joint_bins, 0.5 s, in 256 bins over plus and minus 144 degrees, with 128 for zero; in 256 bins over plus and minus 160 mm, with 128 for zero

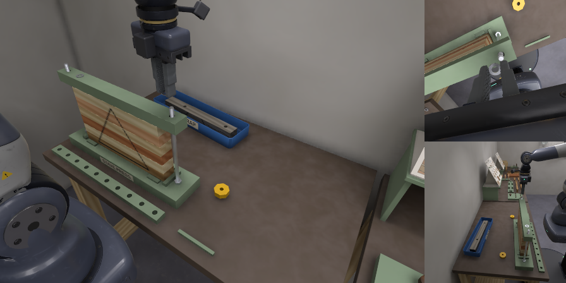R joints 1 2 98 0 79 6, 372 -4 1106, 1 0 -100, -11 -99 0, 18. Torso joints 499. Base. Camera 26 -363 1363, 64 45 -62, 58 -81 2

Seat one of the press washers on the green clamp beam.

129 128 128 128 128 127 35 128 128 128 128
